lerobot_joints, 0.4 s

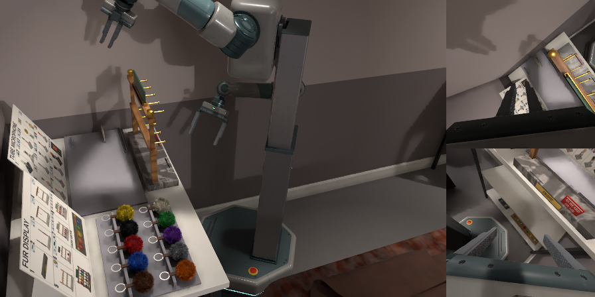R joints -32 10 -14 125 -150 69 -68, 260 -66 816, 24 55 -80, 96 -22 14, 128. L joints 127 19 -123 112 85 -61 8, 642 70 1284, 48 2 -88, -87 -10 -48, 24. Torso joints 905. Base. Camera -170 1527 1828, 17 -82 -54, -97 -23 5
{"right_j1.pos": -32.0, "right_j2.pos": 9.7, "right_j3.pos": -13.8, "right_j4.pos": 125.4, "right_j5.pos": -150.3, "right_j6.pos": 68.7, "right_j7.pos": -67.9, "right_grip.pos": 100, "left_j1.pos": 126.8, "left_j2.pos": 19.0, "left_j3.pos": -122.9, "left_j4.pos": 112.2, "left_j5.pos": 85.3, "left_j6.pos": -60.5, "left_j7.pos": 8.1, "left_grip.pos": 19, "t1.pos": 904.9, "forward.pos": 0.0, "left.pos": 0.0, "turn_left.pos": 0.0}

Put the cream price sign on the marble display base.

{"right_j1.pos": -32.0, "right_j2.pos": 9.7, "right_j3.pos": -13.9, "right_j4.pos": 125.1, "right_j5.pos": -150.4, "right_j6.pos": 68.6, "right_j7.pos": -68.0, "right_grip.pos": 100, "left_j1.pos": 114.2, "left_j2.pos": 21.4, "left_j3.pos": -127.2, "left_j4.pos": 112.7, "left_j5.pos": 40.3, "left_j6.pos": -54.1, "left_j7.pos": 9.9, "left_grip.pos": 19, "t1.pos": 905.8, "forward.pos": -0.1, "left.pos": 0.0, "turn_left.pos": 0.0}
